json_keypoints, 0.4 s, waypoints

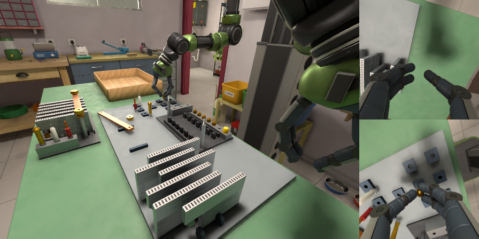R 454 -215 71, 0 0 -100, -95 32 0, 4, tips 0 -12 145, 12 8 146, -12 10 146. L 523 418 179, 0 0 -100, -16 99 0, 16, tips 0 17 145, 12 -16 146, -12 -16 146. Base. Camera 804 479 348, -48 -74 -47, -85 53 2
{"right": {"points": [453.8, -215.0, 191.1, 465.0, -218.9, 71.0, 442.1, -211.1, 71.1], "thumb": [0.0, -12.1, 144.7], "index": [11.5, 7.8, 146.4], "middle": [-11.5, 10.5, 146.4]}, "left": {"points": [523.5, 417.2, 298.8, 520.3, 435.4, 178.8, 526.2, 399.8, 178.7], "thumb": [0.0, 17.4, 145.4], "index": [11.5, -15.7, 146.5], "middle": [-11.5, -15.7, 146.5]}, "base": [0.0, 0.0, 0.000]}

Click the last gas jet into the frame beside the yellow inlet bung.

{"right": {"points": [430.9, -44.5, 210.5, 439.5, -45.2, 90.4, 419.8, -42.1, 90.6], "thumb": [0.0, -4.6, 141.3], "index": [11.5, 2.4, 144.0], "middle": [-11.5, 3.9, 143.6]}, "left": {"points": [523.5, 417.6, 298.6, 520.3, 435.8, 178.6, 526.2, 400.1, 178.5], "thumb": [0.0, 17.1, 145.6], "index": [11.5, -16.1, 146.6], "middle": [-11.5, -16.1, 146.6]}}
